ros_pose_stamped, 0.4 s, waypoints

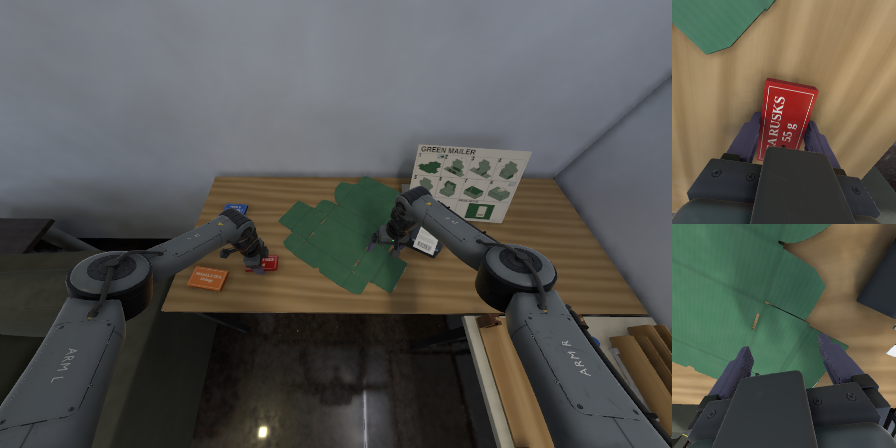R 613 -181 61, 0 14 -99, 0 -99 -14, 94. L 570 288 14, 0 0 -100, -100 -5 0, 61. Base. Head 0 57. Camera 230 0 827, 54 0 -84, 0 -100 0
right_pose: {position: {x: 0.6130, y: -0.1808, z: 0.0606}, orientation: {x: -0.998, y: 0.001, z: 0.000, w: 0.068}}
right_gripper: {position: 0.0940}
left_pose: {position: {x: 0.5697, y: 0.2881, z: 0.0140}, orientation: {x: -0.723, y: 0.691, z: -0.001, w: 0.001}}
left_gripper: {position: 0.0610}
base: {forward: 0.0000, left: 0.0000, turn_left: 0.000}
head: {pan: 0.001, tilt: 1.000}

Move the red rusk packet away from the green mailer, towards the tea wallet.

right_pose: {position: {x: 0.6134, y: -0.1811, z: 0.0606}, orientation: {x: -0.998, y: 0.001, z: 0.000, w: 0.068}}
left_pose: {position: {x: 0.5694, y: 0.2883, z: 0.0143}, orientation: {x: -0.721, y: 0.693, z: 0.001, w: -0.001}}
left_gripper: {position: 0.0551}
base: {forward: 0.0006, left: -0.0010, turn_left: 0.000}
head: {pan: 0.004, tilt: 0.999}
